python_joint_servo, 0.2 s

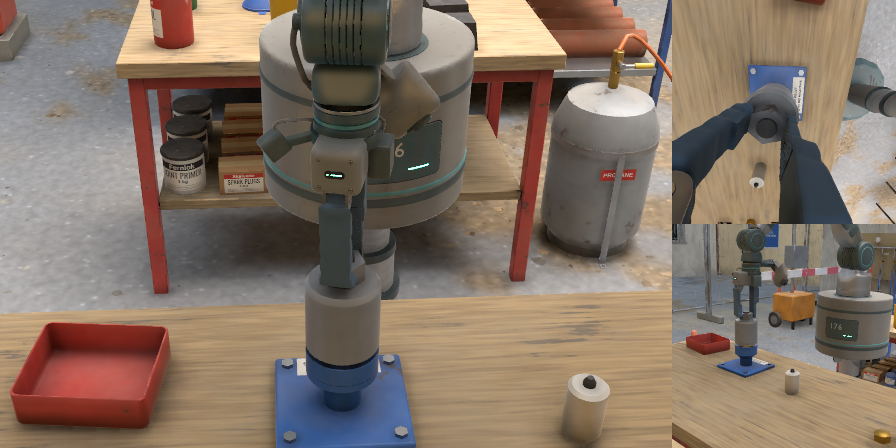R joints 21 37 100 1 43 -84, 558 -200 196, 0 1 -100, -89 46 0, 39. Torso joints 267. Camera 1311 -430 721, -82 24 -53, 28 96 0
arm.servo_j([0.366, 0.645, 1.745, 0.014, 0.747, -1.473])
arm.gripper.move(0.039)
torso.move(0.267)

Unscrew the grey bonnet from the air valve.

arm.servo_j([0.377, 0.646, 1.742, 0.001, 0.754, -1.998])
arm.gripper.move(0.001)
